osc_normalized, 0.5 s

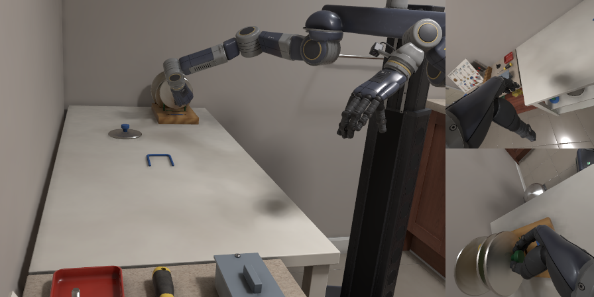R 155 -825 107, -34 -90 -27, -56 43 -71, 19, tips 16 22 124, 24 54 126, 7 58 125, -10 43 56, -22 42 51. L 455 182 237, 0 1 -100, -95 30 0, 96, tips 15 12 123, 21 -106 124, 4 -106 125, -13 -107 122, -28 -104 102. Base. Camera 1423 698 487, -68 -67 -29, -71 70 7

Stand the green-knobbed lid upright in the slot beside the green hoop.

[0.000, -0.012, -0.044, 0.024, -0.020, 0.059, 0.92, 0.000, 0.000, 0.000, 0.000, 0.000, 0.000, 0.000, 0.000, 0.000, 0.000, 0.000, 0.000, 0.000, 0.000, 0.000, 0.000, 0.000, 0.000, 0.000, 0.000, 0.000, -1.00, 0.000, 0.000, 0.000, 0.000, 0.000, 0.000, 0.000, 0.000, 0.000, 0.000, 0.000, 0.000, 0.000, 0.000, 0.000, 0.000, 0.000, 0.000]
